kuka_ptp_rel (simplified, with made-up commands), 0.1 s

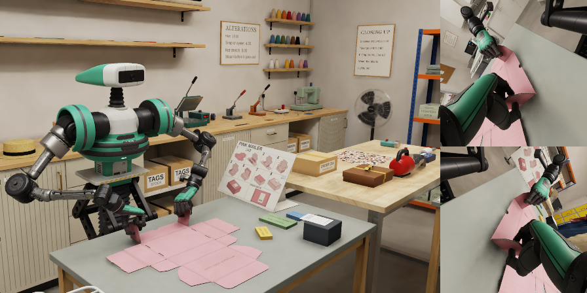R joints -4 47 -19 124 70 -59 -65, 343 -128 40, 26 9 -96, 0 100 9, 0, tips 19 33 108, 20 46 106, 7 45 63, -11 44 57, -22 42 51. L joints 21 62 -49 123 74 -43 -54, 344 107 40, 25 -9 -96, 1 100 -9, 0, tips 18 -32 108, 20 -46 106, 7 -45 63, -10 -44 56, -22 -42 51. Torso joints 305. Base. Camera 1655 -1031 726, -68 70 -21, 72 70 1

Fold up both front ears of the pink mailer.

R: PTP_REL {A1 0.03, A2 -0.05, A3 0.30, A4 -0.41, A5 1.70, A6 0.02, A7 -1.10}
R: SET_thumb({thumb_x 1.0, thumb_y -3.2, thumb_z 1.3})
R: SET_index({index_x 0.0, index_y 2.8, index_z 1.0})
R: SET_middle({middle_x 0.0, middle_y 0.4, middle_z -0.9})
R: SET_ring({ring_x 0.1, ring_y 0.5, ring_z 1.2})
L: PTP_REL {A1 -0.31, A2 0.00, A3 0.14, A4 -0.19, A5 1.15, A6 0.90, A7 -1.19}
L: SET_thumb({thumb_x 0.0, thumb_y 3.1, thumb_z 1.2})
L: SET_index({index_x -1.0, index_y -2.8, index_z 0.9})
